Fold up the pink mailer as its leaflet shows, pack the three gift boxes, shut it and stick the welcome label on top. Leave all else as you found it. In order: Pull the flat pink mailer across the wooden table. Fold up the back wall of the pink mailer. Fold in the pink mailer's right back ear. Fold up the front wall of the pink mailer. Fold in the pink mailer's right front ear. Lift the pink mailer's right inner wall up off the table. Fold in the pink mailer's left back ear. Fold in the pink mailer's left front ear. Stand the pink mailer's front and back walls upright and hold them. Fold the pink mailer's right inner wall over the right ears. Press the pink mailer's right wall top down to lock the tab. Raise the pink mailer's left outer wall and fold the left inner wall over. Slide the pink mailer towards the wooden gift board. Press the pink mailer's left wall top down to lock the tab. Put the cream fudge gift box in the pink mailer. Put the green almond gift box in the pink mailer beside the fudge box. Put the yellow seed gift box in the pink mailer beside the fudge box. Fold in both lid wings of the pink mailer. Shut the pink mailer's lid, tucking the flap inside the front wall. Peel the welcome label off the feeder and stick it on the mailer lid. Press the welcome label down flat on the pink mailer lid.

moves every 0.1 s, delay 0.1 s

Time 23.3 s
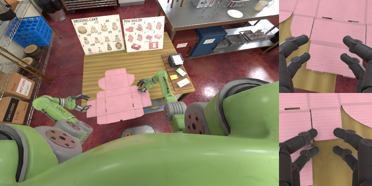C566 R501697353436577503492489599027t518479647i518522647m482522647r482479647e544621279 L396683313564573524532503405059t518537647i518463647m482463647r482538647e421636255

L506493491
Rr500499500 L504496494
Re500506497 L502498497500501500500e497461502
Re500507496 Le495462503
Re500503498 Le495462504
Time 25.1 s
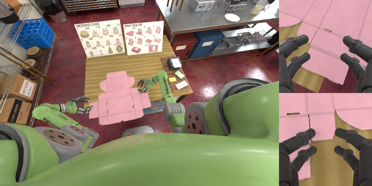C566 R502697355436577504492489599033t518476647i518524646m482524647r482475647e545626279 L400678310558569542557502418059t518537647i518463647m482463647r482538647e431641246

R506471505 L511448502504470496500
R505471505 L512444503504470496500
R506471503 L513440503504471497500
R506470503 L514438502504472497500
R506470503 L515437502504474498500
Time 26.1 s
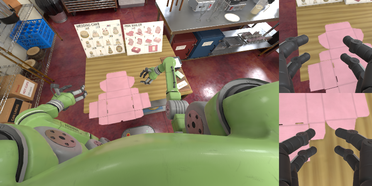C566 R507669359436576504492489599034t518475647i518525646m482525647r482475646e545617280 L409623314503559581600500496059t518537647i518463647m482463647r482538647e452642235

hold
hold
R500498499495503501500 L492503498496505505500
R500497500491505502500 L484507498492510510500
R499497501489506503500 L480508498491513513500
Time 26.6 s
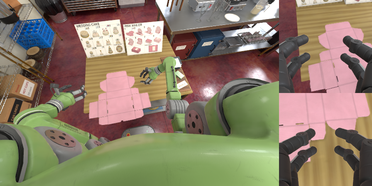C566 R507669359435576503494492599034t518475647i518525646m482525647r482475646e546616281 L408624314504561579600502493059t518537647i518463647m482463647r482538647e450642236

R498497501488507503500 L479508498491513513500
R499496500488507503500 L477506497491513513500
R500496500489507503500 L477504496492513513500
R500497500489507503500 L477503495492514514500
R499497500488507503500 L477502495492514514500
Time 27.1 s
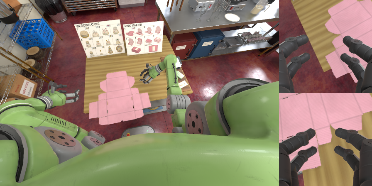C566 R507667359431572495506513599034t518475647i518525646m482525647r482475646e547613286 L396628312506574567592523468059t518537647i518463647m482463647r482538647e437639244

R499497500488507503500 L476500496492514513500
R500497501489506503500 L476500497492514512500
R500497501489506503500 L477506500493515508500
R500497500489507503500 L479515505493516503500
R499497500488507503500 L481521508492517499500
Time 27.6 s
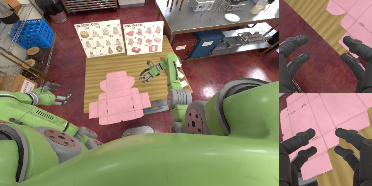C566 R506666360426566489517534592034t518475647i518525646m482525647r482475646e547610291 L383630311506583555573534440059t518537647i518463647m482463647r482538647e429629248

R499497500488507503500 L485524509493518497500
R499497500489507503500 L491523508494518495500
R500497500489506502500 L496522506494517494500
R500497500488506503500 L504522503495517493500
R500497500488507503500 L511523500495517491500
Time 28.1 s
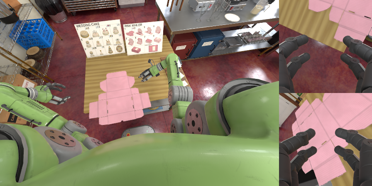C566 R505664360421559485526554580034t518475647i518525646m482525647r482475646e549608295 L377643315528588538550520416059t518537647i518463647m482463647r482538647e420618254

R500497500489507503500e502513502 L516523496495516490500
R500497500489507503500 L520521494495516489500
R500497499489507503500e502508503 L525519491496516488500
R500496500489507503500 L528515488497515488500
R500497500489507503500 L531513485498515487500
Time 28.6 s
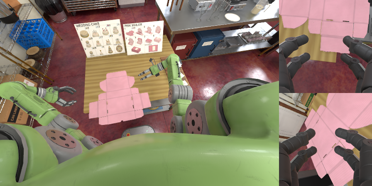C566 R505663361416551484531572562034t518475647i518525646m482525647r482475646e550610297 L386654313553583517524505403059t518537647i518463647m482463647r482538647e417606258

R500498499489506503500 L531511484498514487500
R500498500493504502500e501503503 L521505488498509492500
L508501495
hold
hold
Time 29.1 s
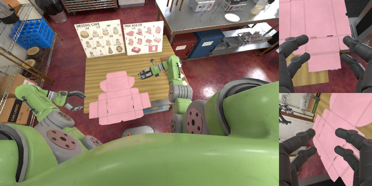C566 R504662361412545484533581548034t518475647i518525646m482525647r482475646e550611298 L398659307568573503505500400059t518537647i518463647m482463647r482538647e417598260

hold
hold
R501501499 L501501499
R501507499e500507502 L501507499e499506501
R501515499e500514502 L501515499e499514501
R500522499e500519502 L501521499e499521501
